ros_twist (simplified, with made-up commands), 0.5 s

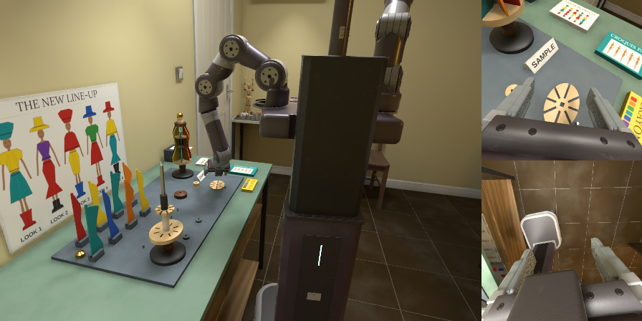R 304 -279 350, 0 0 -100, 0 -100 0, 94. L 245 426 84, 71 26 -66, 31 -95 -4, 85. Base. Camera -1003 197 621, 93 8 -35, 10 -99 2

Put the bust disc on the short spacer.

right_twist: {linear: {x: 0.001, y: 0.000, z: 0.000}, angular: {x: 0.00, y: 0.00, z: 0.00}}
right_gripper: {position: 0.094}
left_twist: {linear: {x: 0.019, y: -0.014, z: -0.016}, angular: {x: -0.06, y: -0.04, z: -0.16}}
left_gripper: {position: 0.085}
cmd_vel: {linear: {x: 0.000, y: 0.000}, angular: {z: 0.000}}
